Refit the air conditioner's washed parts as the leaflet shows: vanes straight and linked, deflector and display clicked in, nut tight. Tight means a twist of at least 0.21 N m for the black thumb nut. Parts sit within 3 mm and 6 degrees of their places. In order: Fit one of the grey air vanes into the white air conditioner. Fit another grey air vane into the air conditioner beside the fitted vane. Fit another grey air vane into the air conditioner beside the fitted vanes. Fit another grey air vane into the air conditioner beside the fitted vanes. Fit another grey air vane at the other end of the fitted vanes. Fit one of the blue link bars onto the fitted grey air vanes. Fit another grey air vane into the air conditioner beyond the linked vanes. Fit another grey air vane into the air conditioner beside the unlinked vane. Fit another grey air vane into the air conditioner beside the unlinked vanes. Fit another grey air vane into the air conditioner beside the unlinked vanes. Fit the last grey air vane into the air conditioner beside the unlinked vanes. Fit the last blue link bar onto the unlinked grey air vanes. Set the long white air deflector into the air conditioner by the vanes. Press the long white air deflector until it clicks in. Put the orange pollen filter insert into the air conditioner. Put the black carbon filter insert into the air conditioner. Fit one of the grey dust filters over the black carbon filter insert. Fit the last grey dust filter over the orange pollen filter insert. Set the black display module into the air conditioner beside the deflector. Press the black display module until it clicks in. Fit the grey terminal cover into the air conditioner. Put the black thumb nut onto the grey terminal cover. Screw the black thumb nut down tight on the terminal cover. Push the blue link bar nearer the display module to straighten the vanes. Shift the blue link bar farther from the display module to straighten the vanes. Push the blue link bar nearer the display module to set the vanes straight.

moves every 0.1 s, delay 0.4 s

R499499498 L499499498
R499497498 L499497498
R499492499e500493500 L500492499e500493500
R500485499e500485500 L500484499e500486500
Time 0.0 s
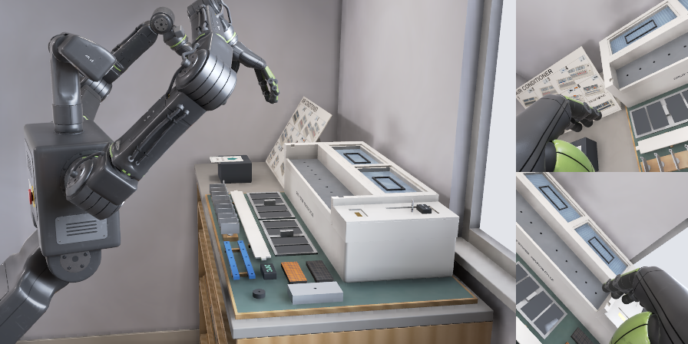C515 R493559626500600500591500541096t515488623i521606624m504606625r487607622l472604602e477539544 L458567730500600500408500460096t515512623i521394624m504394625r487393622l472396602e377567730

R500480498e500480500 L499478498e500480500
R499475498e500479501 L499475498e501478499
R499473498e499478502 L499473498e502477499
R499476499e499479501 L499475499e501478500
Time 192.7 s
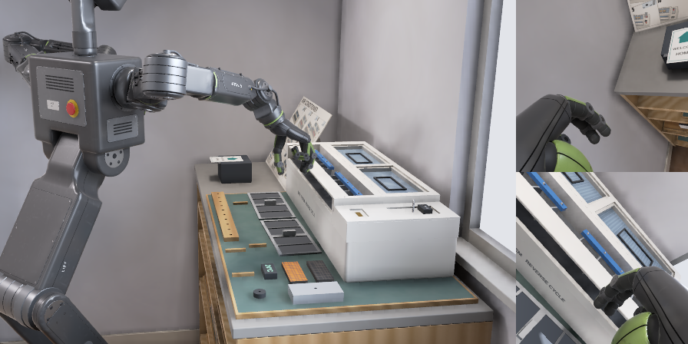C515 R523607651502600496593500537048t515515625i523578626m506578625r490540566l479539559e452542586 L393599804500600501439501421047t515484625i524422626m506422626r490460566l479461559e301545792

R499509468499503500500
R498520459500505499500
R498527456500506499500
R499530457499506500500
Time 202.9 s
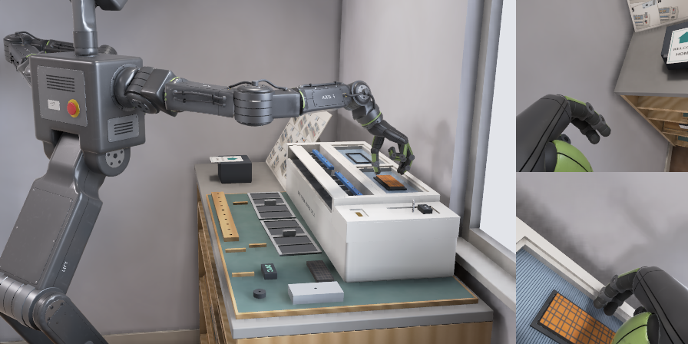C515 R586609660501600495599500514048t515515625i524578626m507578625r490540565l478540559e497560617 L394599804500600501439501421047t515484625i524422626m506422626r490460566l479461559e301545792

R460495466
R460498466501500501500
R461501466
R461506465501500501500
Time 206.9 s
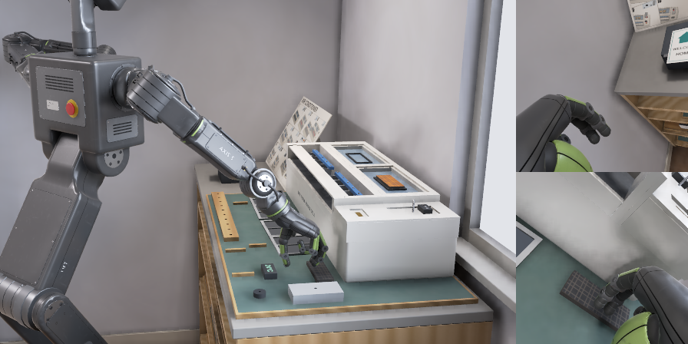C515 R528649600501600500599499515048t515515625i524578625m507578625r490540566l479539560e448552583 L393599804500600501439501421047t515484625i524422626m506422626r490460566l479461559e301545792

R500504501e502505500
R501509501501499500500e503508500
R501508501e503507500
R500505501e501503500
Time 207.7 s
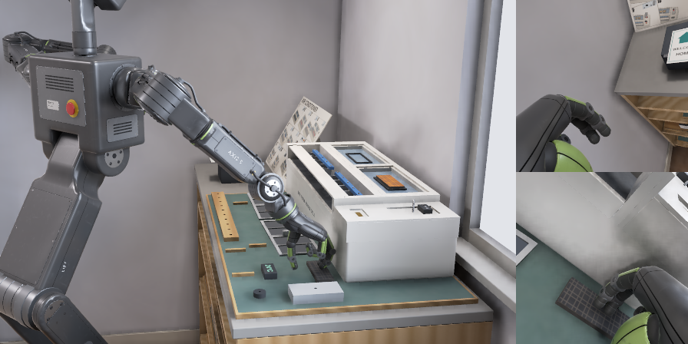C515 R531651601501600501599499516048t515515625i524579625m507578625r490540566l479539560e452554584 L393599804500600501439501421047t515484625i524422626m506422626r490460566l479461559e301545792

R486503499i500499501m499499501e488502497
R486503498e491499498
R485503498i500495500e490500498
R486503498e489499498
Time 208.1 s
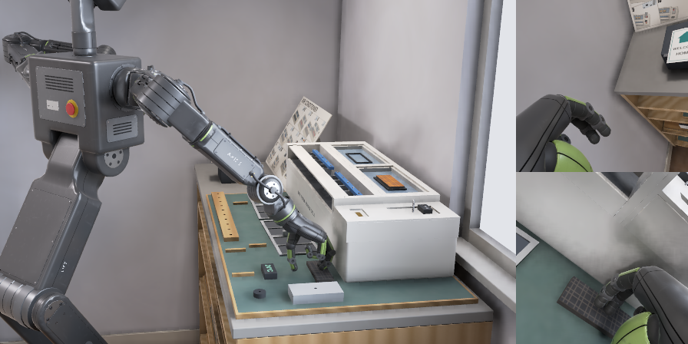C515 R531652601502600501599498516049t515515625i524579625m507579625r490540566l479539560e451554583 L393599804500600501439501421047t515484625i524422626m506422626r490460566l479461559e301545792

R491503499i500496500e494499499
Ri500496500e500499500
R500501501i500499500m501500500
Ri500501500
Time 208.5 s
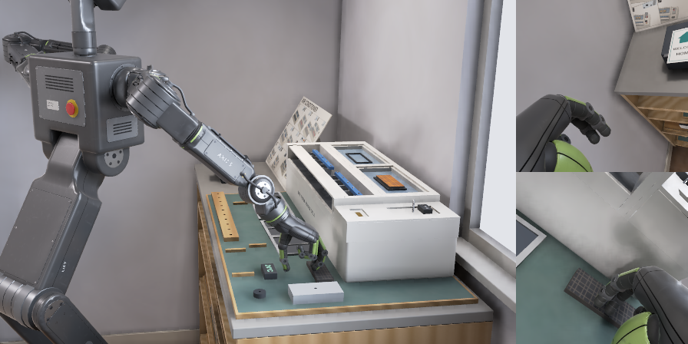C515 R526652600502600502599498516050t515515625i524580626m506580625r490540566l479539560e446555582 L393599804500600501439501421047t515484625i524422626m506422626r490460566l479461559e301545792

R500497501
R500491498i500502500
R501485495500501500500
R501482494
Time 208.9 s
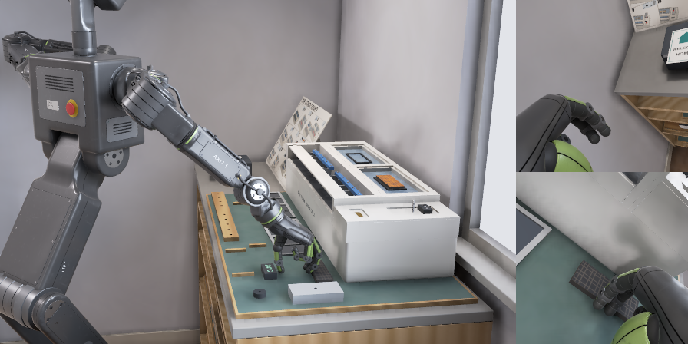C515 R524653599501600501599499516047t515515625i524576626m506578626r490540566l479539560e444555582 L393599804500600502439501421047t515484625i524422626m506422626r490460566l479461559e301545792

R501483495
R501489497e503488503
hold
hold
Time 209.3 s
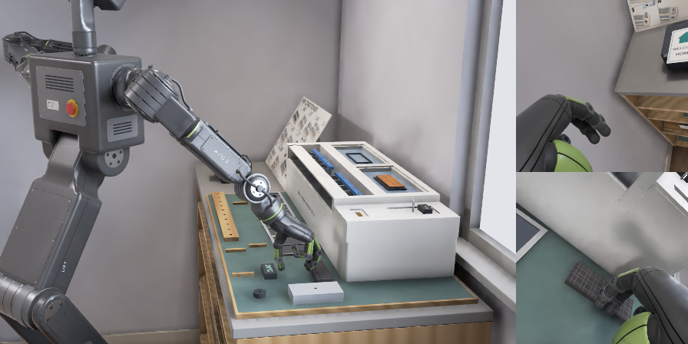C515 R524651598501600501599499516048t515515625i524578626m507578626r490540566l479539560e446550583 L393599804500600501439501421047t515484625i524422626m506422626r490460566l479461559e301545792

hold
hold
hold
hold
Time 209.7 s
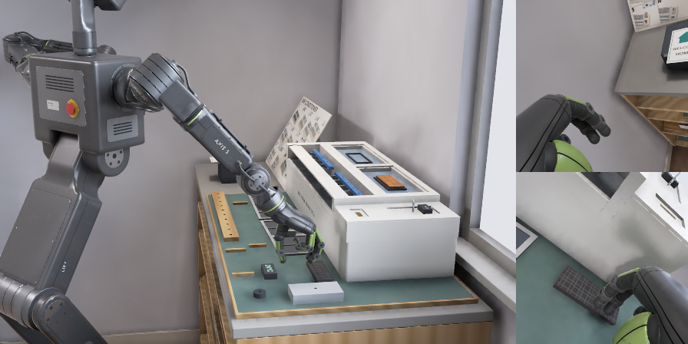C515 R524646596500600501599499515048t515515625i524578626m507578626r490540566l479539560e448544584 L393599804500600501439501421047t515484625i524422626m506422626r490460566l479461559e301545792

R500499501
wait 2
Rt503501500i500503500
Rt526512499i501518498m500511502r500500502l500500501
Rt548536488i502538491m499531502r499507531l500499511
Rt549557471i502552479m499553492r494546554l493519538
R500499501t523567457i502544475m498555480r494591536l484559539
Rt492557459r494592501l478579513
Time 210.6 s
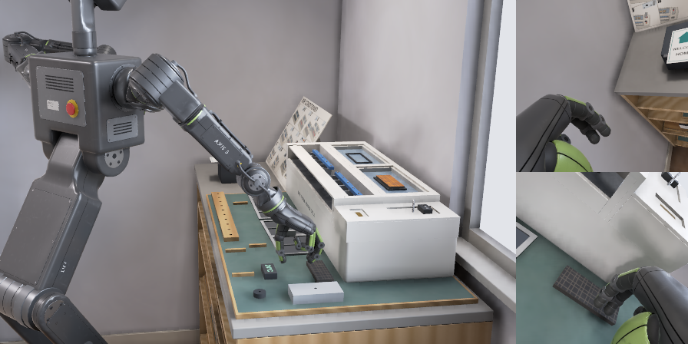C515 R524646596500600501599499515049t517516625i524581626m507579626r490540566l479539560e448544584 L393599804500600501439501421047t515484625i524422626m506422626r490460566l479461559e301545792

Rt483533475i500509491r495557478l487562487
R501499501500500499500t493509493i500501499m499505496r499512491l497519491
Rt497497505i501497503m499488507r500497502l501503497
Rt495489513i501485513m499438512r503450518l503480511
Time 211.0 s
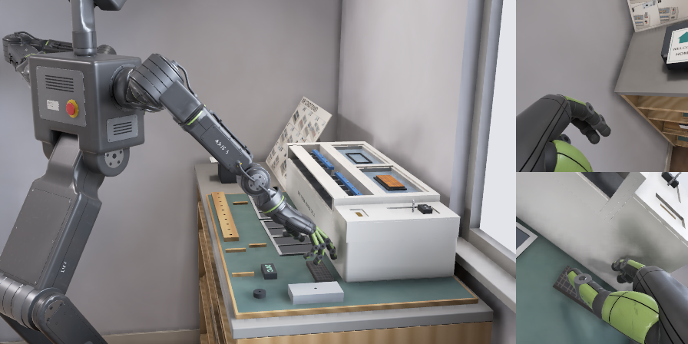C515 R524646596500600501599499515047t573571598i526633607m506632620r487586622l473559600e448544584 L393599804500600501439501421047t515484625i524422626m506422626r490460566l479461559e301545792

Rt485484517i501480516m500403480r506408494l511441506
Rt477482513i501476515m501421445r506411454l517425476
Rt480489506i501484509m501463445r505453439l513447453
Rt490492503i501490505r501491461l508482461
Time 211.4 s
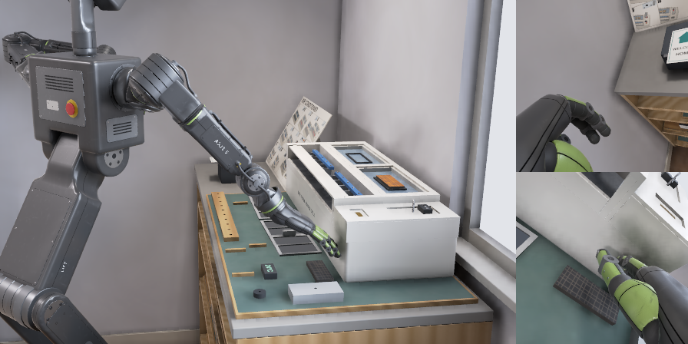C515 R524646596501600502599499515022t559599579i527639602m504634618r483634608l460615593e448544584 L393599804500600501439501421047t515484625i524422626m506422626r490460566l479461559e301545792

Rt497498499m500500493l503499484
Rt499498500m500501495r500501496l501501495
R502501501l500500498
R508507501l500500498
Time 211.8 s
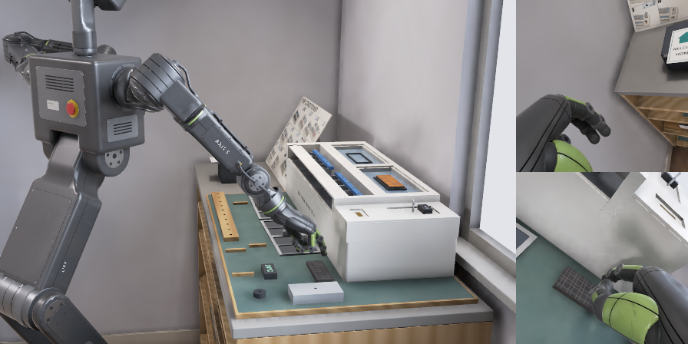C515 R525646597501600502599499515000t534581594i529613620m505540571r490536565l477537565e448544584 L393599804500600501439501421047t515484625i524422626m506422626r490460566l479461559e301545792

R513512502500500501500l500500498
R513515502
R509514501
R504513500
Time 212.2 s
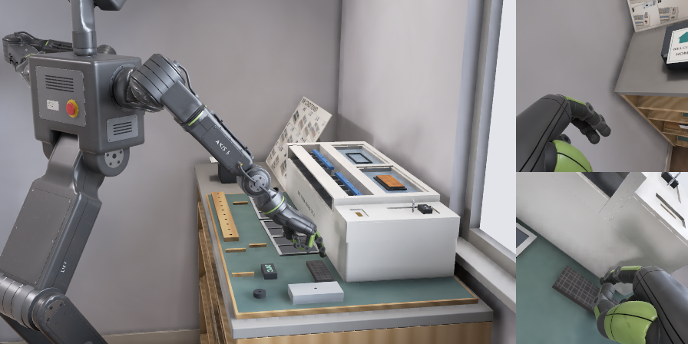C515 R525646596501600501599499515000t533579594i529610622m506540565r490538558l478537556e449544584 L393599804500600501439501421047t515484625i524422626m506422626r490460566l479461559e301545792

R498509500
R492503499
R488500499
R487499498e502488503
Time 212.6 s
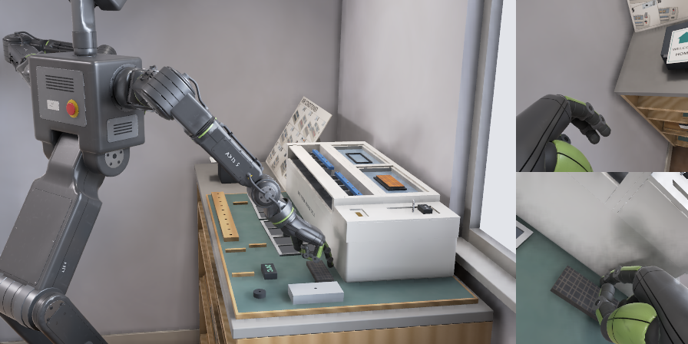C515 R530653597500600502599500515000t532578594i529610622m506540564r490538558l478537554e454550584 L393599804500600501439501421047t515484625i524422626m506422626r490460566l479461559e301545792

R487499499
R488499499
R491496499
R496491500
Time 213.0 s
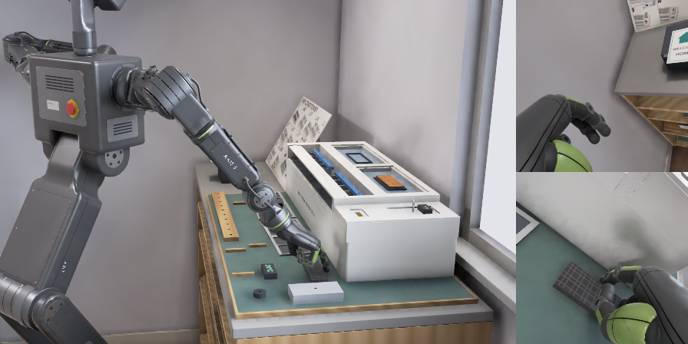C515 R527655596500600502599499515000t532578594i529610622m506540564r490538558l478537554e455550585 L393599804500600501439501421047t515484625i524422626m506422626r490460566l479461559e301545792

R501486503
R504482506
R505482507
R505484507
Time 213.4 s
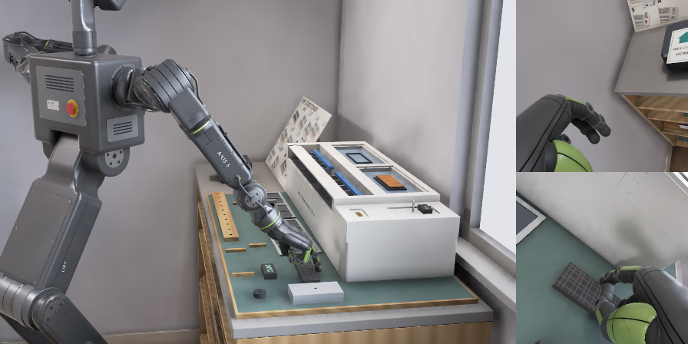C515 R522654595500600502599499515000t532578594i529610622m506540564r490538558l478537554e453547585 L393599804500600501439501421047t515484625i524422626m506422626r490460566l479461559e301545792

R503489506
R501494504
Re505495503
Re504498502
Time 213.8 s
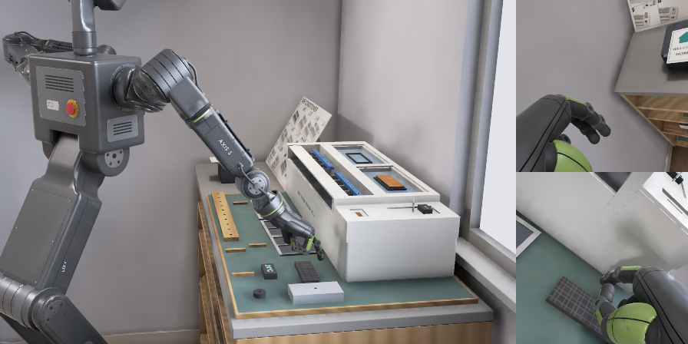C515 R524647597500600501599500515000t532578594i529610622m506540564r490538558l478537554e453542586 L393599804500600501439501421047t515484625i524422626m506422626r490460566l479461559e301545792

Re500500500
Re498501499
Re500501500
Re500500500
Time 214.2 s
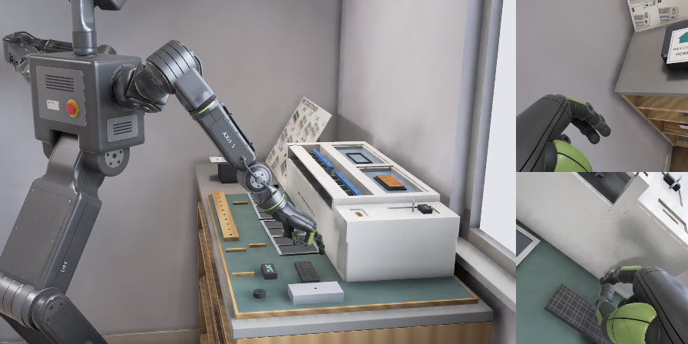C515 R525645598500600502599500515000t532578594i529610622m506540564r490538558l478537554e456537588 L393599804500600501439501421047t515484625i524422626m506422626r490460566l479461559e301545792

Re500500500
Re500500500
Re501500500
Re500500500
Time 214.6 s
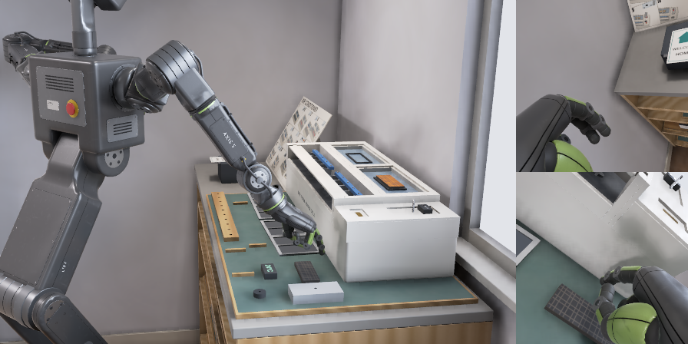C515 R525646598500600502599500515000t532578594i529610622m506540564r490538558l478537554e456537588 L393599804500600501439501421047t515484625i524422626m506422626r490460566l479461559e301545792

Rt500498502
Rt499486514i498499501m500498510r500500501
Rt495461529i497497502m499508538r500500502l501501501
Rt488427528i496496502m500536555r500501505l501501503
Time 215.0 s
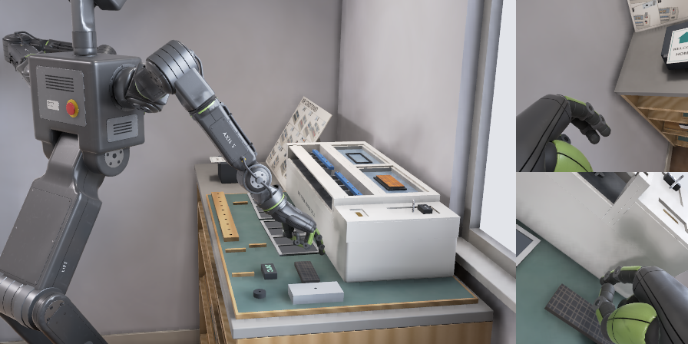C515 R525645598500600502599500515000t532578594i529610622m506540564r490538558l478537554e456537588 L393599804500600501439501421047t515484625i524422626m506422626r490460566l479461559e301545792

Rt486430515i496497502m497559546
Rt487449500i498498501m499551522r500502505l500501504
Rt493475495m503533504
Rm502515500l501500501
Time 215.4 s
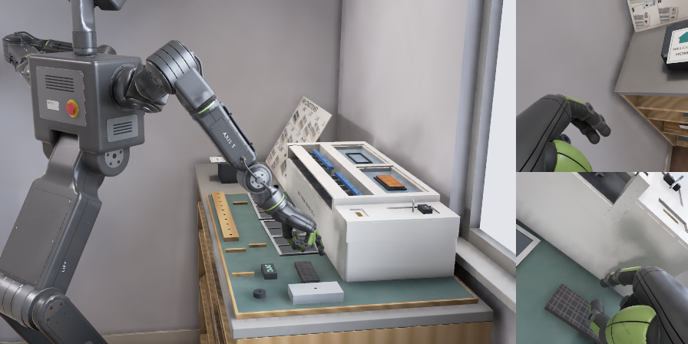C515 R525646598500600502599500515006t530554617i527608623m508541591r490538560l478538555e456537588 L393599804500600501439501421047t515484625i524422626m506422626r490460566l479461559e301545792

Rt499496499m502508500l501500501
hold
Rr500500501
hold
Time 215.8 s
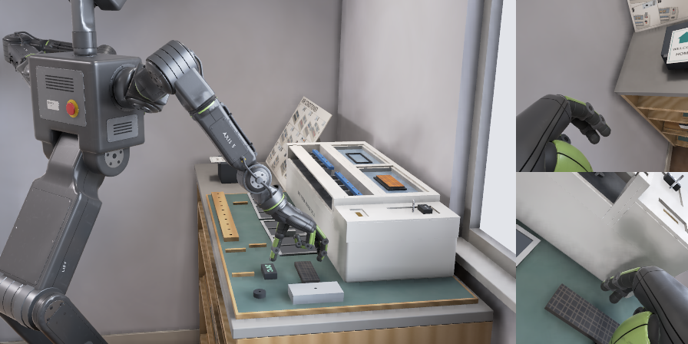C515 R525646598500600502599500515096t516490624i524606624m505601625r490540565l478539559e456537588 L393599804500600501439501421047t515484625i524422626m506422626r490460566l479461559e301545792

hold
R500499501t500510501i500486501m500489499
R501500501t500512501i500485501m500488499
R502500501t500514501i500487500m500488500
R502500502t500513500i500489500m500487500
R502500502t500513500i500488500m500488500
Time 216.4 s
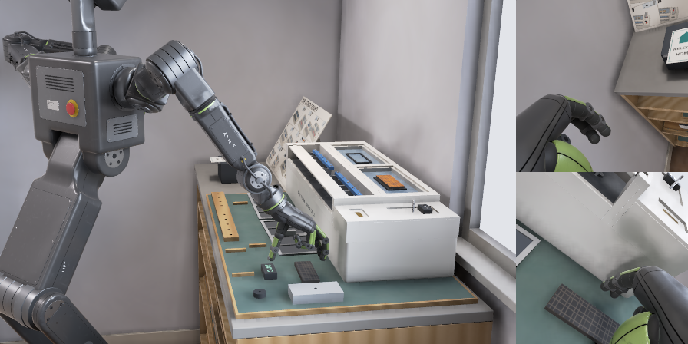C515 R525646598500600502599500515096t515488623i524606624m506606626r490540566l479539560e456537588 L393599804500600501439501421047t515484625i524422626m506422626r490460566l479461559e301545792

R502500501500501500500t500512500i500495500m500488500
R502500501t500504500i500495500m500495500
R503500501t500503500m500496500
R503501502i500498500m500499500
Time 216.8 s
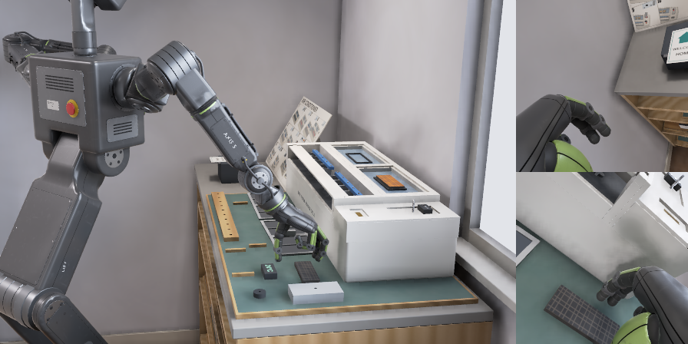C515 R525646599500600502599500515070t515504624i524588625m506591625r490540566l479539560e457537588 L393599804500600501439501421047t515484625i524422626m506422626r490460566l479461559e301545792

R503501502t500507500i500497500m500496500r500501498l500501498
R503501502499500500500t500501500i500498500m500499500r500501500l500501500
R504501502i499500500
R504501502500501500500i500501500r500500501l500500501
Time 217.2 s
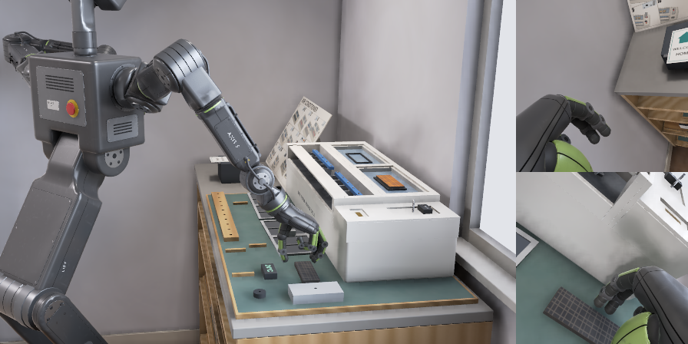C515 R526647599500600502599500514051t515513624i524579625m506580625r490540566l479539560e459537590 L393599804500600501439501421047t515484625i524422626m506422626r490460566l479461559e301545792

R504501502
R503501502
R504501502
R504501501
